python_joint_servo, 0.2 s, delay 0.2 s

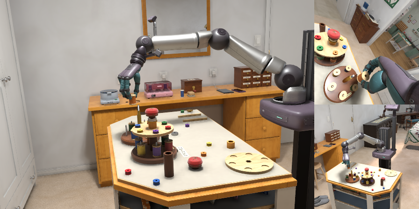R joints 36 60 55 47 -21 61 -43, 735 -90 203, -1 0 -100, 79 61 -1, 21, tips 15 29 124, 23 66 125, 6 64 124, -10 43 56, -22 42 51. Torso joints 664. Base. Camera 854 1082 432, -18 -96 -23, -98 20 -5
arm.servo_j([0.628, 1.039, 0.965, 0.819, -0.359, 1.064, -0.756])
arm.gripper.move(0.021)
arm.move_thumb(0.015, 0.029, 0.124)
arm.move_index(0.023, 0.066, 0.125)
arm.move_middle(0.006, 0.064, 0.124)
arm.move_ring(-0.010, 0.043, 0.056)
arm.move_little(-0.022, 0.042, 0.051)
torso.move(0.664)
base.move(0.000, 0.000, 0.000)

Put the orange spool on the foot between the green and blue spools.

arm.servo_j([0.526, 1.157, 0.889, 0.765, -0.394, 0.934, -0.711])
arm.gripper.move(0.006)
arm.move_thumb(0.016, 0.040, 0.121)
arm.move_index(0.022, 0.059, 0.123)
arm.move_middle(0.006, 0.061, 0.123)
arm.move_ring(-0.011, 0.043, 0.056)
